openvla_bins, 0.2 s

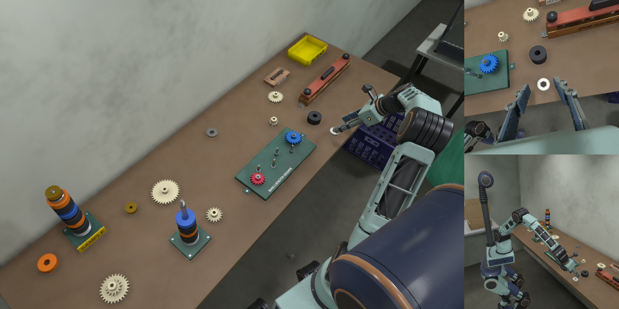R 425 -119 1333, -43 22 87, 62 -63 47, 60. Base. Camera 1071, 1 -59 -80

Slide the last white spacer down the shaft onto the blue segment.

123 134 144 128 128 128 110 128 128 128
